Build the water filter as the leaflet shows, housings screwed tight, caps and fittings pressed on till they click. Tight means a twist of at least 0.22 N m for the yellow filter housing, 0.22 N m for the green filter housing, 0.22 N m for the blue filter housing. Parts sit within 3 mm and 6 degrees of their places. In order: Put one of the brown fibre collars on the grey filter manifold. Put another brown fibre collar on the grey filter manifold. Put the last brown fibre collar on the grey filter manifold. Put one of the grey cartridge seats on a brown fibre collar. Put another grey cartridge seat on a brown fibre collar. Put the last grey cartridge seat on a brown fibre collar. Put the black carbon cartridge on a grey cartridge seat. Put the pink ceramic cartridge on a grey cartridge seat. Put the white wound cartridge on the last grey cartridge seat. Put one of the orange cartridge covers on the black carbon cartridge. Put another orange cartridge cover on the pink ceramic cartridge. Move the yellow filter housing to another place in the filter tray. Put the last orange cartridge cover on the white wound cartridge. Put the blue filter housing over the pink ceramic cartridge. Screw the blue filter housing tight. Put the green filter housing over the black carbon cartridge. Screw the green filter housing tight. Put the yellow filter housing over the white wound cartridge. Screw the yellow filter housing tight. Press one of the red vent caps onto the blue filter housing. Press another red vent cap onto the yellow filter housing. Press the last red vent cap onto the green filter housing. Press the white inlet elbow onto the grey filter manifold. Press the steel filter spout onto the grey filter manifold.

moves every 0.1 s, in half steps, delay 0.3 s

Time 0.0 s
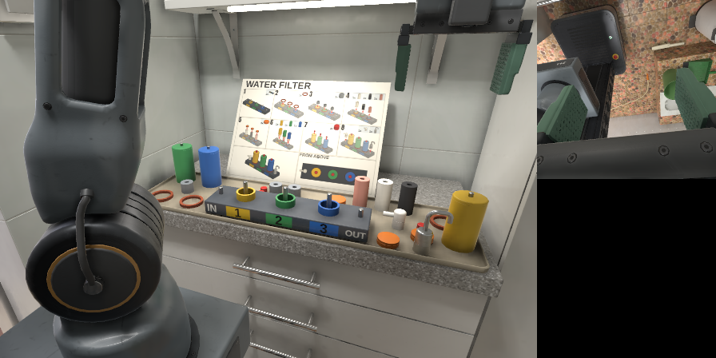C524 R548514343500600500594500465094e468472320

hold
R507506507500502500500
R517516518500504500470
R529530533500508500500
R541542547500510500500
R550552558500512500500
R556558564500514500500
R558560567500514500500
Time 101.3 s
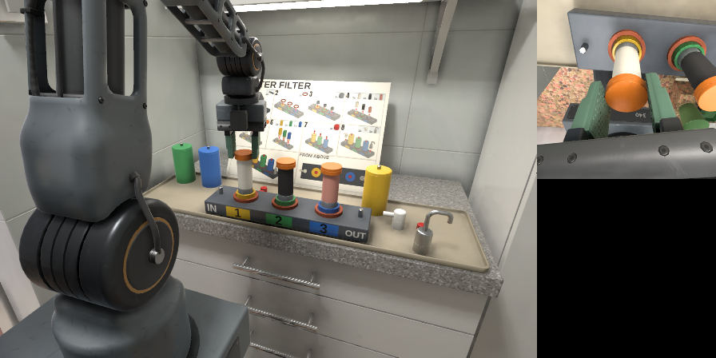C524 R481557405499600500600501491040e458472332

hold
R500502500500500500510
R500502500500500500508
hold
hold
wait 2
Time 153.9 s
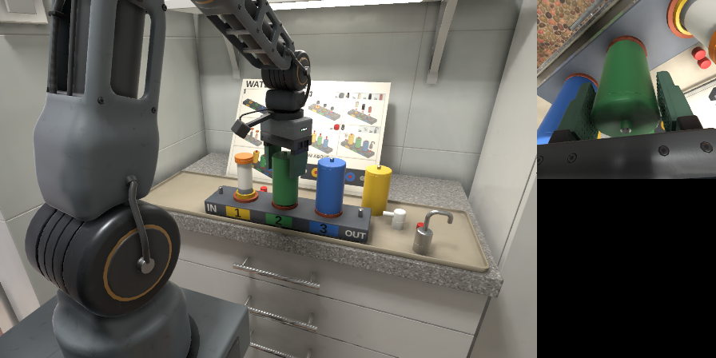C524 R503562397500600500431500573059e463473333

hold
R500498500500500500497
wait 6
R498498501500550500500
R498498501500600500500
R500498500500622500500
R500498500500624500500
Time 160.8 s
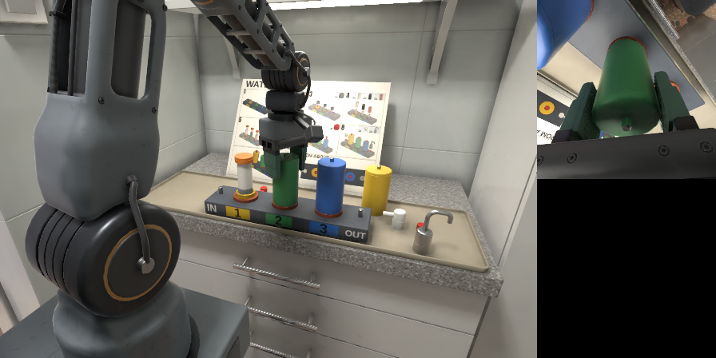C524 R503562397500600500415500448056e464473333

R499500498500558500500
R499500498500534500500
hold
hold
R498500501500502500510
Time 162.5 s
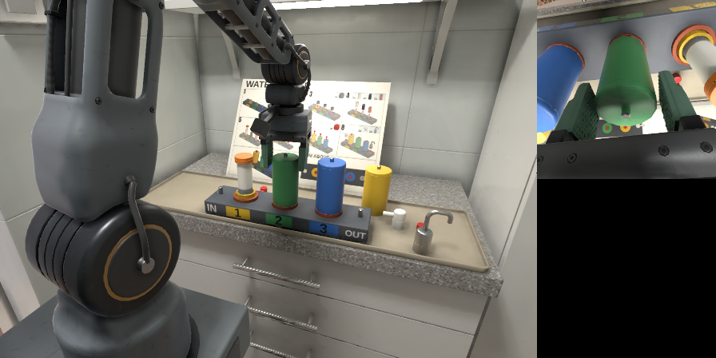C524 R503556397500600500404500529063e462472330

R553480508498410501500
R556506509500404500500
R556518509500404500500
R557518506499404498500
R555518507499404498500
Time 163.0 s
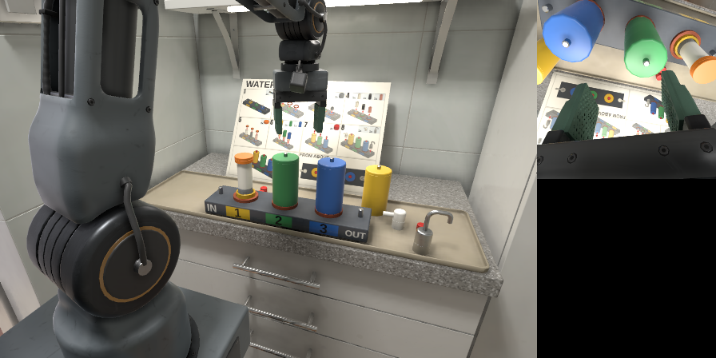C524 R511541398500600500401500483068e463473331

R555518507500404500500
R555518507500406500500
R555518507500404500500
R555518507500404500500
R555518507500404500500
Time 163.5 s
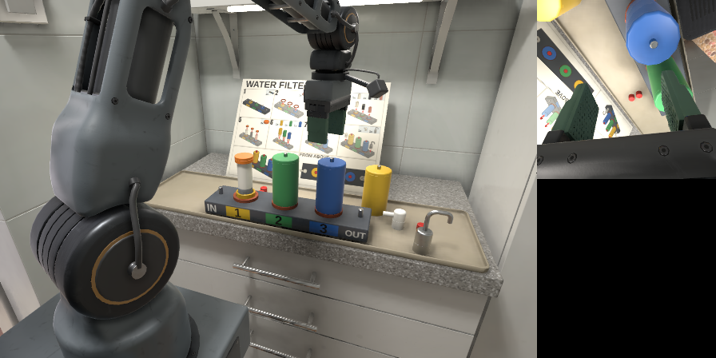C524 R525546400500600500449500414068e472476338

R555518507500404500500
R554518510500406500500
R556518509502406499500
R555518507502406499500
R547524505500416500500
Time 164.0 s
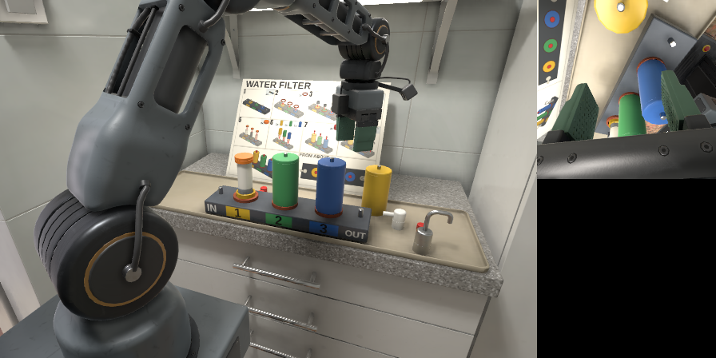C524 R540550402499600500533500406068e482482344

R538530506499432498500
R525534505499454498500
R513532501502476499500
R504522499
R502508499500498500500
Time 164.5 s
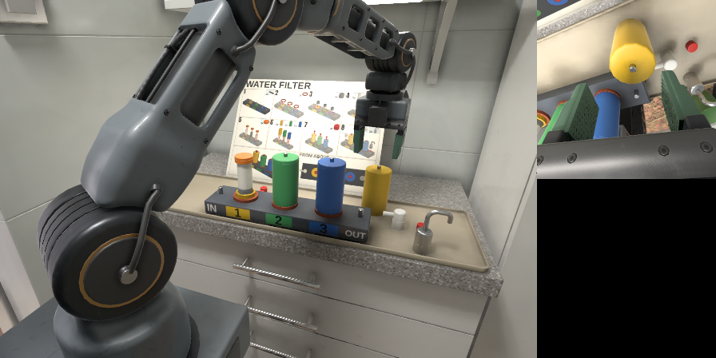C524 R553556404500600500589500455068e491490349

hold
R500500500
hold
hold
hold
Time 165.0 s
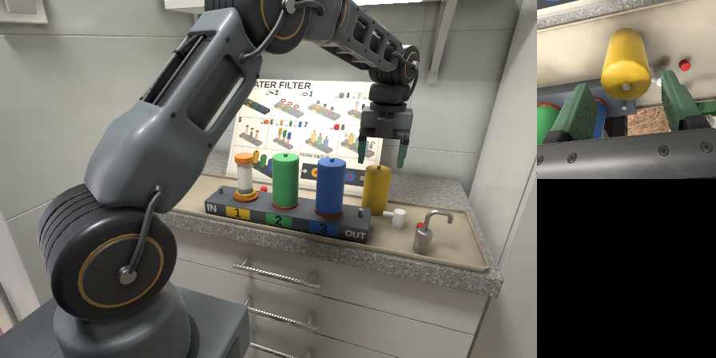C524 R554561404500600500594500465068e493491350

R500502500
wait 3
R498514501
R498530501
R498542501
R500544500
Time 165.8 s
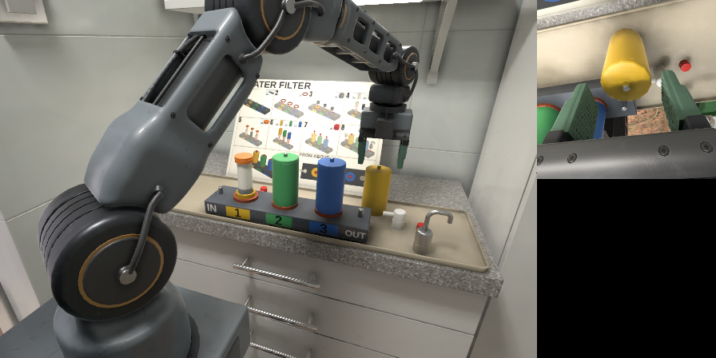C524 R554561404500600500594500465068e493492350

R500536500
R499526498500500500497
R499514498
R500506500
hold
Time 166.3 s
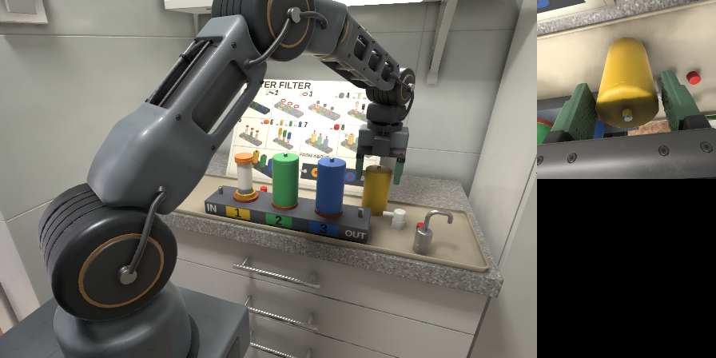C524 R554572405500600500594500465068e494494352

R500500500500500500497
hold
R500500500500500500497
hold
R500500500500500500497
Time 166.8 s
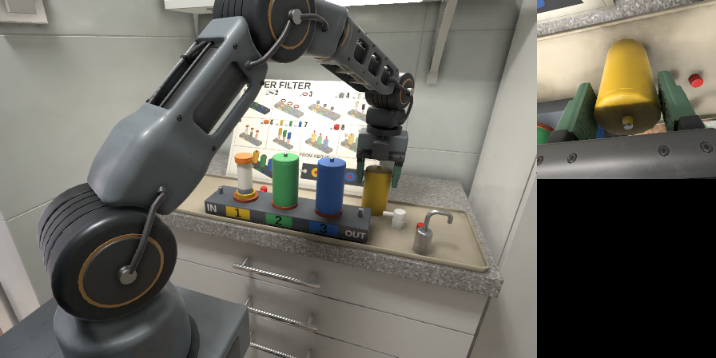C524 R554572405500600500594500465062e494494352

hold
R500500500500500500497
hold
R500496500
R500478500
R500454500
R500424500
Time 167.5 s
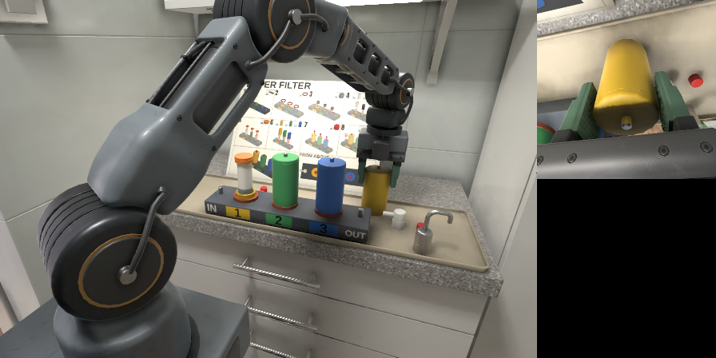C524 R554572405500600500594500465056e495494352

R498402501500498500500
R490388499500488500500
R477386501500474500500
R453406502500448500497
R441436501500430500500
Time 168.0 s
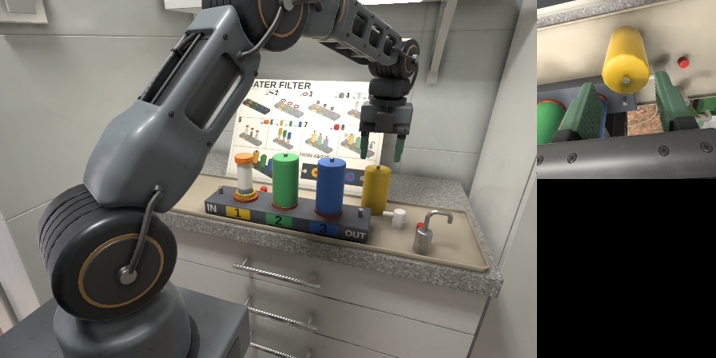C524 R554555405500600500594500466056e492491350

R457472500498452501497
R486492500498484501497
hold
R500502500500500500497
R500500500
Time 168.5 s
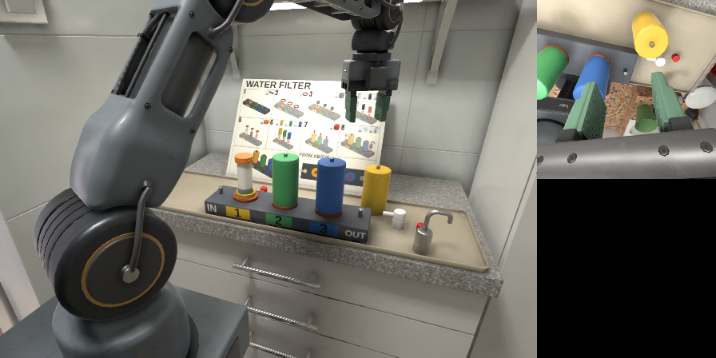C524 R544537405500600500600500506048e483484346

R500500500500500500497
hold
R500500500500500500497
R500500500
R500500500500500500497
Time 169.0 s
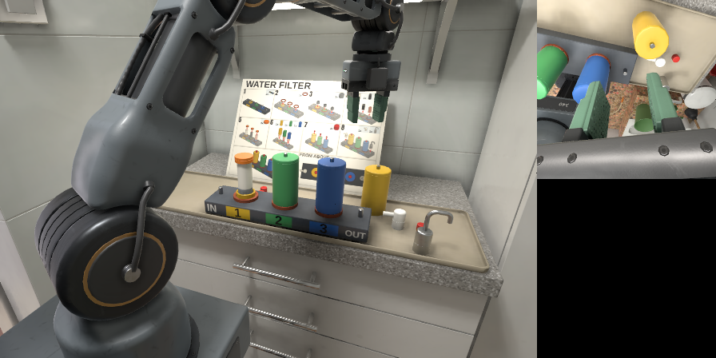C524 R544538405500600500600500506042e484484346

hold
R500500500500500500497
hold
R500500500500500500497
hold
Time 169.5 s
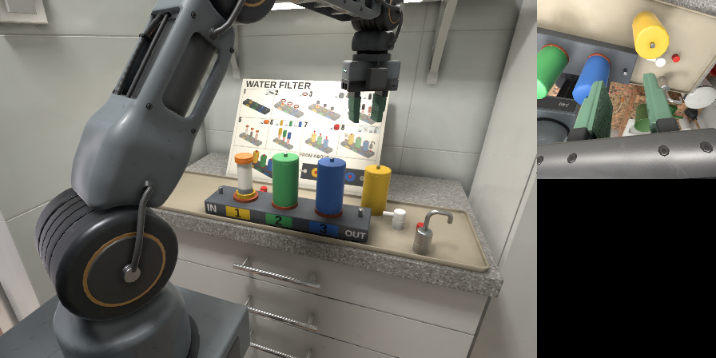C524 R544538405500600500600500506033e483484346

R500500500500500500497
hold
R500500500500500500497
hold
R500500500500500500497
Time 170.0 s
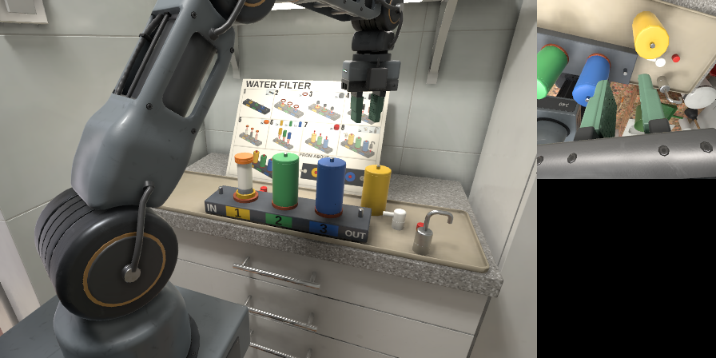C524 R544538405500600500600500506027e483484346

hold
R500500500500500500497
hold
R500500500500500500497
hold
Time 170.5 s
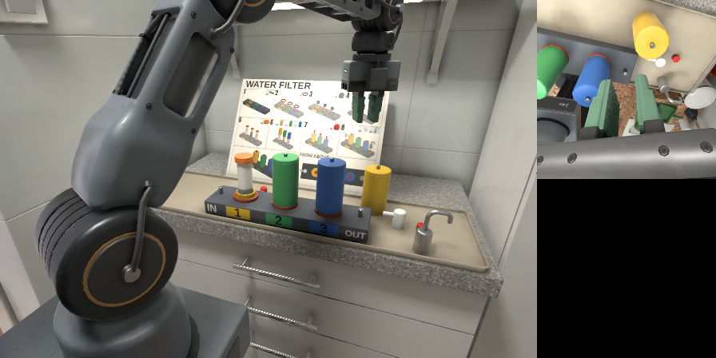C524 R544538405500600500600500506018e483484346

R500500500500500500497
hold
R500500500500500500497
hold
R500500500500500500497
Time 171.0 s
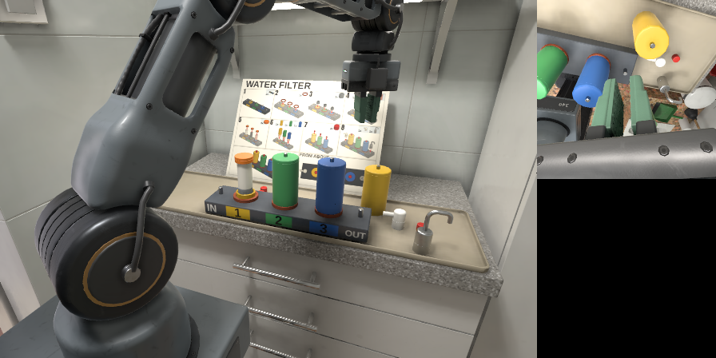C524 R544538405500600500600500506012e483484346

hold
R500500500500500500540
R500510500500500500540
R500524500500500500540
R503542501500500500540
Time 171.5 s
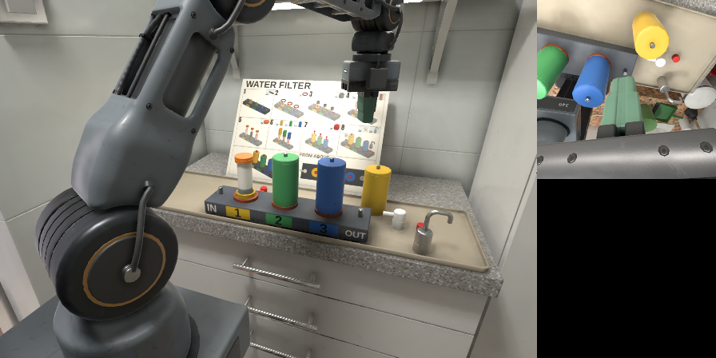C524 R544538405500600500600500506000e483484346

R506556501500498500540
R513568498500498500540
R522574500500498500540
R531566499500498500539
R536550500
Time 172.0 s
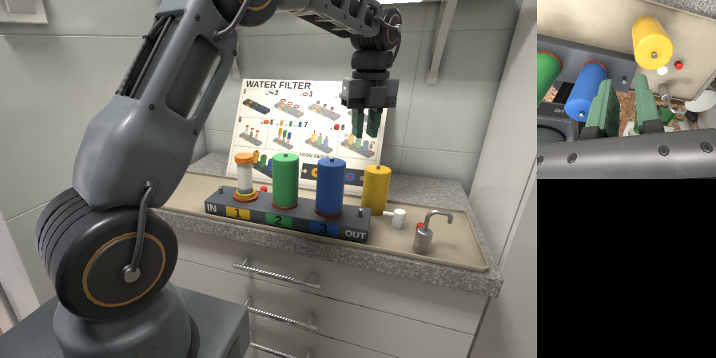C524 R545549405500600500600500507029e485485347

R533530500
R529516500
R517506501
hold
hold
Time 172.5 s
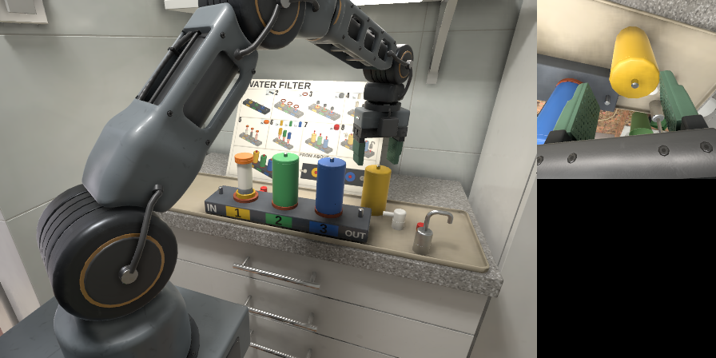C524 R553561405500600500600500508068e492491350

R500514500503498501500
R501530502
R500542500
R500544500
R500536500
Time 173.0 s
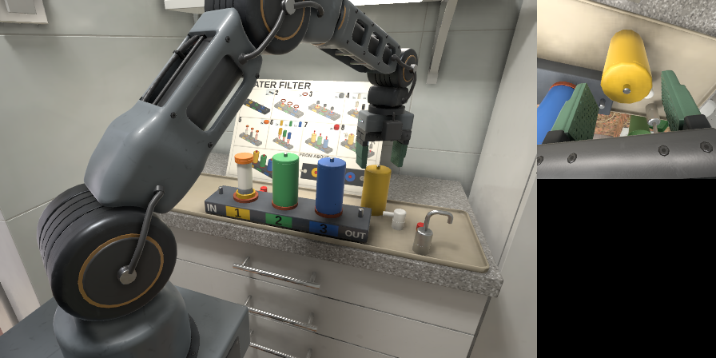C524 R554563405500600501600500509068e493492350

R500524500500500500497
R500514500
hold
R500502500500500500497
hold
